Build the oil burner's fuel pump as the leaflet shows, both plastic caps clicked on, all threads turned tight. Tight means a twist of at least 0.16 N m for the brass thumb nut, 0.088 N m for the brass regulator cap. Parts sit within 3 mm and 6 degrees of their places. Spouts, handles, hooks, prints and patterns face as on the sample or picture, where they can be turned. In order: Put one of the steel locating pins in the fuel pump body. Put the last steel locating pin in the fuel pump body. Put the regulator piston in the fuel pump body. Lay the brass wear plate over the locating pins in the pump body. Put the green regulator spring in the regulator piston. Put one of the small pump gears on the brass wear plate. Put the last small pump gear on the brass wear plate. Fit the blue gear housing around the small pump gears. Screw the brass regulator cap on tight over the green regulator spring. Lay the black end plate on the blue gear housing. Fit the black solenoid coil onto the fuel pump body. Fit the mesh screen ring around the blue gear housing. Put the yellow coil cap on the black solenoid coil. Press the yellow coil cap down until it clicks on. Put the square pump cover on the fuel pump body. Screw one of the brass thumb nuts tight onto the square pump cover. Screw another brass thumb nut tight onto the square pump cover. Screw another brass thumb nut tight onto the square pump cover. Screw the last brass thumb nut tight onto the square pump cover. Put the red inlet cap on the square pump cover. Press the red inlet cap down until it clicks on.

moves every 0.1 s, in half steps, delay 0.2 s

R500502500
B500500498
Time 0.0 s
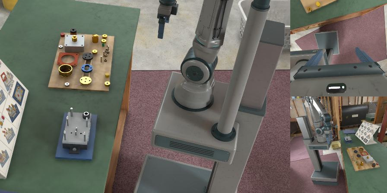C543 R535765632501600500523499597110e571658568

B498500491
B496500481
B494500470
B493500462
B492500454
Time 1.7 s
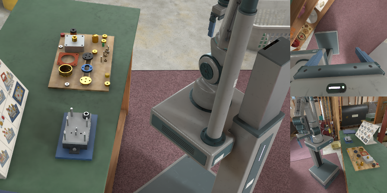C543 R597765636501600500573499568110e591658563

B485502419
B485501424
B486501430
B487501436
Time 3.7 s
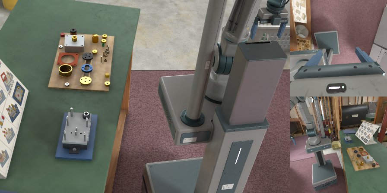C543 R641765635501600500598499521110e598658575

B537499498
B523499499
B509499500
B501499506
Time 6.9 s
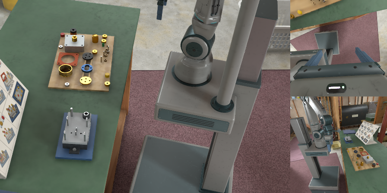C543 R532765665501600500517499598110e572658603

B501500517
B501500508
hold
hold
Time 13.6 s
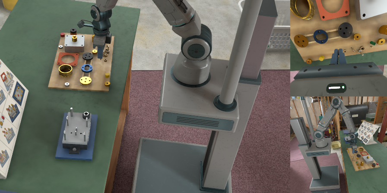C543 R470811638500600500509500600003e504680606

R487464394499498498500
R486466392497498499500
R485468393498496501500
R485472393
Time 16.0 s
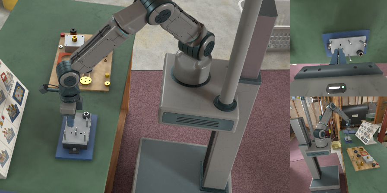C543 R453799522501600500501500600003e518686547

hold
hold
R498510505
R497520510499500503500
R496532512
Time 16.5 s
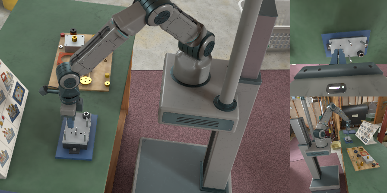C543 R453800522501600500500500600003e518687547

R497536510
R498530505
R500522500
R502516499
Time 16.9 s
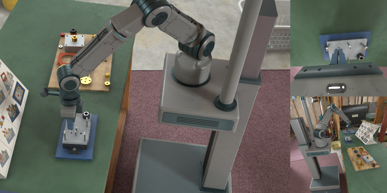C543 R453805524500600500500500600003e516689547

R500518500
R500520500
R503524501
R503528503
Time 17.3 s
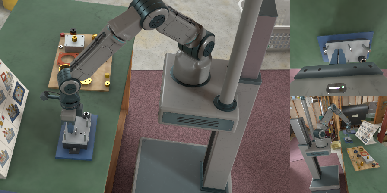C543 R453808524499600500500500600003e514691546

R505534502
R506536504
R506538504
R506538504
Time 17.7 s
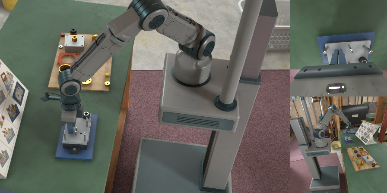C543 R453810524499600499500501600003e513691546

hold
hold
hold
R506526504
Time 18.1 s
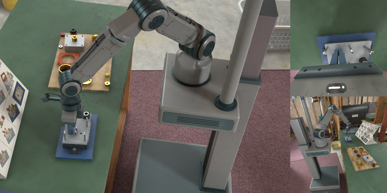C543 R453810524498600499500501600003e513692546

R503518503
R503512501
R503506501
R501502502
R500502500502500499510
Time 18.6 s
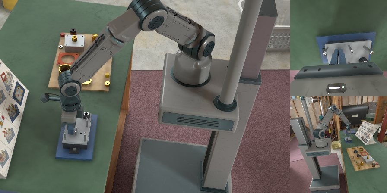C543 R453810524499600499500501600003e513692546

hold
hold
R501500502
R501498502
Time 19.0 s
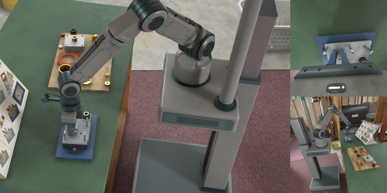C543 R453811524499600500500500600013e513692545

R500488500
R501474502
R501448508
R504428522500500500506
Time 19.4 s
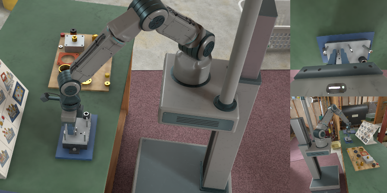C543 R453809524499600500500500600013e514691546

R508424550
R514436580e534446552
R516454603e529450557
R517472613e522456560
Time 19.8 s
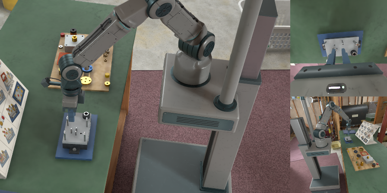C543 R454795531499600500500500600019e519683551

R517486617e515464560
R518496619e512470557
R519502617e509476554
R519506617e504480552
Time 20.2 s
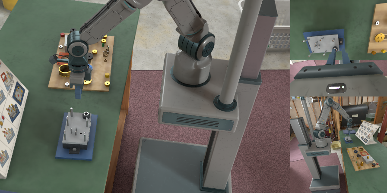C543 R457789554499600500500500600019e524674563

R517510617e501484549
R518512619e498488548
R518516619
R519518617
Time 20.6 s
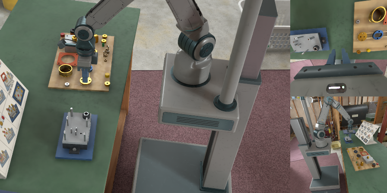C543 R461790578499600500500500600019e524670574

R518520615
R516522615
R517524617
R517526617
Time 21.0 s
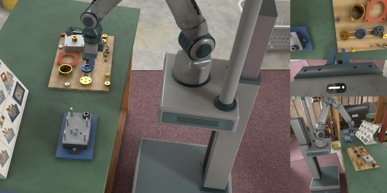C543 R465793601499600500500500600019e522669584

R518528615
R518530615
R516532613
R515534612e469524556
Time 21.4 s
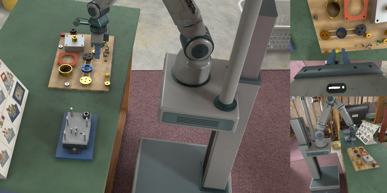C543 R469798625500600500500500600019e517671595

R515534595
R513530576
R508524552
R504520535
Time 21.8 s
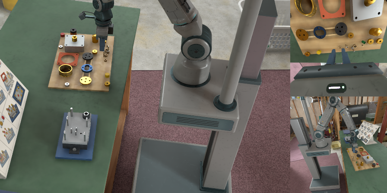C543 R472804646500600500500500600019e510676607

R502514516
R500508506
R501504502
hold
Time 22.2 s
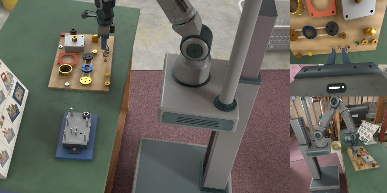C543 R473808652500600500500500600019e507679612

hold
R500512500
R500524500
R500538500
R500542500
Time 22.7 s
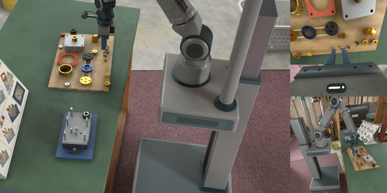C543 R473809652500600500500500600019e507679613

R500538500
R500528500
R500516500
R500508500
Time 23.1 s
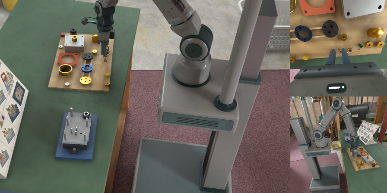C543 R473816652500600500500500600019e503683616

hold
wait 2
R500502500500500500481
hold
hold
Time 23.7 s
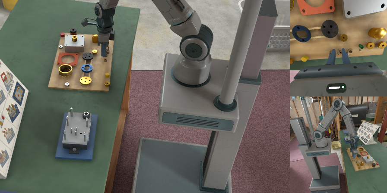C543 R473817652500600500500500600019e502684617

hold
R500496500
R500484500
R501472491
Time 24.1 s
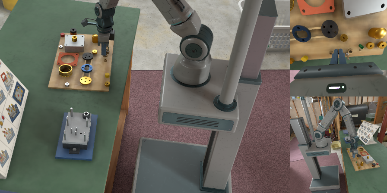C543 R473817652500600500500500600004e502684617

R499464475
R496462448
R493460422
R492458403
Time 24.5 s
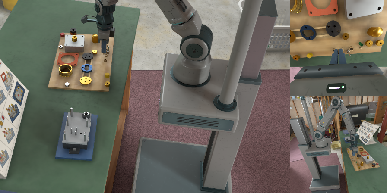C543 R473811649500600500500500600004e505681614

R492460395
R490462391e540470428
R490466391e541474432
R491466388e544478439
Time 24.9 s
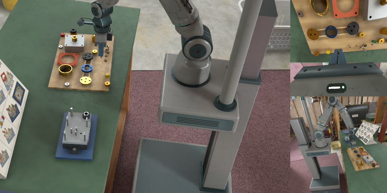C543 R471802630500600501500499600004e512674601

R492468390e545480448
R492470390497500499500e542484453
R491472388
R491474388
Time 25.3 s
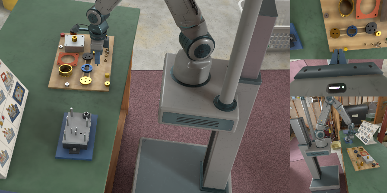C543 R469795607500600500500500600004e520669588

R489474387500500500500
R489478387
R491482386
R491484386
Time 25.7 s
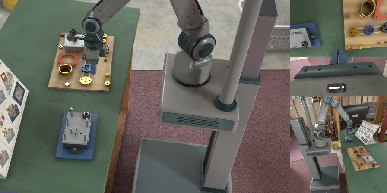C543 R467789584500600500500500600004e527668579

R491486386
R490490384
R490496384
R491504386e497522444
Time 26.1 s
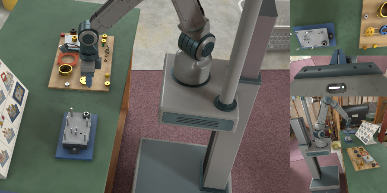C543 R465786561500600500500500600004e530668571

R491512386
R490528391
R492548403
R492562426
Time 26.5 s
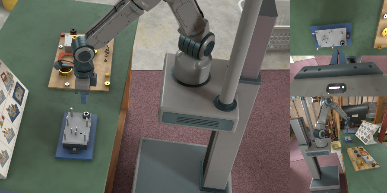C543 R463787537500600500500500600004e529673560

R496568455
R498560482
R499546498
R501528502500500500500
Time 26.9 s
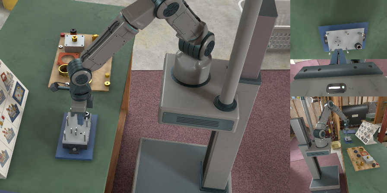C543 R462799524500600500500500600004e524681549

R501514502
R500506500
hold
hold
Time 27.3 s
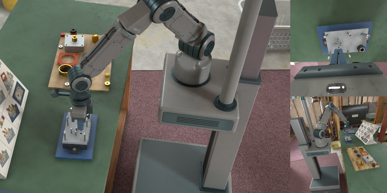C543 R462803524500600500500500600004e521684547

R498510501
R498516501
R500518500
R500516500
R501516502
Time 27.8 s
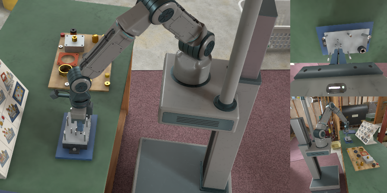C543 R461805524500600500500500600004e520685547

R501518502
R503518501
R503524501
R503528503
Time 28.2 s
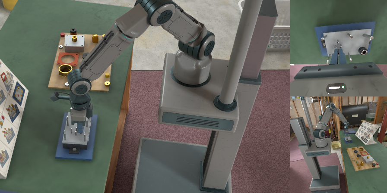C543 R461808524500600500500500600004e519687546

R503532503
R506534504
R506536504
R506538504
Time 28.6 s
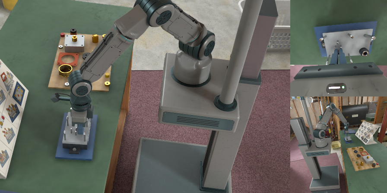C543 R462809524499600499500501600004e518687546

hold
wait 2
R503524503
R503518503
R503510501
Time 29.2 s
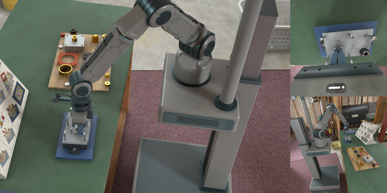C543 R462810524499600499500501600004e518688546

R501504502
R500502500
R500502500502500499510
R500502500502500499509
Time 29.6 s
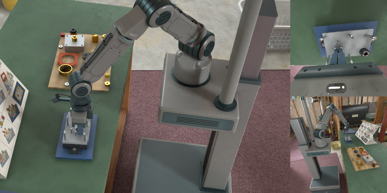C543 R462810524500600500500500600004e518688546

hold
hold
R501498502
R501488502
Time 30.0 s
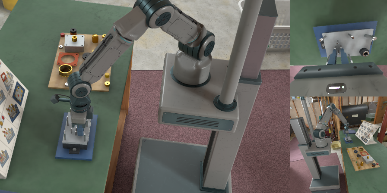C543 R462810524500600501500499600013e518688545

R501474502
R501450508
R503432520500500500507e534460528
R505428549e537450544
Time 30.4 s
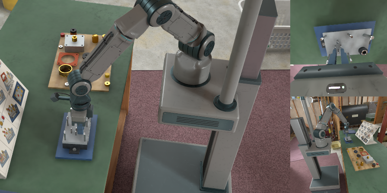C543 R462807524500600501500499600013e519686546

R508438576e533448556
R510454598e526452565
R512468609e521458565
R513482612500500500500e518466562
